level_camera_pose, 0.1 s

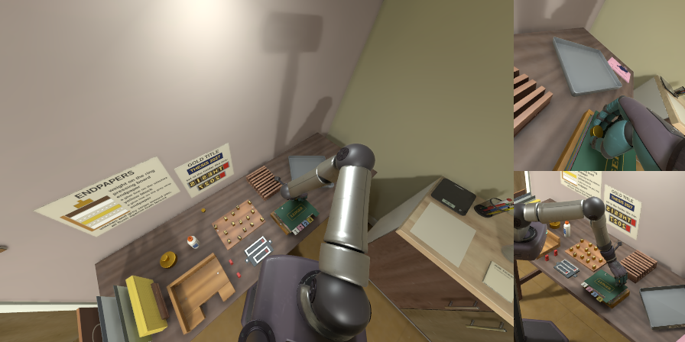R 226 892 496, 0 100 1, 78 0 62, 17, tips 14 29 125, 21 61 125, 4 61 125, -13 56 122, -27 58 109. Base. Camera 974, 0 79 61, 100 0 0
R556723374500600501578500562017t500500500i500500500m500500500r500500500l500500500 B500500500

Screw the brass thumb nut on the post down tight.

R556723374500600500599500512002t503517495i500494498m501495498
